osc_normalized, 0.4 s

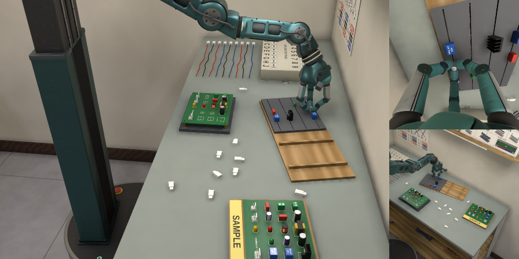R 680 -72 35, 0 0 -100, -82 57 0, 8, tips 0 -12 152, 11 6 152, -10 6 152. Base. Camera 357 -1232 715, -4 84 -55, 100 2 -4

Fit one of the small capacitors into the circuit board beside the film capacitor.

[-0.002, 0.001, 0.095, 0.000, 0.000, 0.000, 1.00, 0.000, 0.014, -0.009, -0.017, -0.010, -0.012, 0.016, -0.010, -0.012, 0.000, 0.000, 0.000]
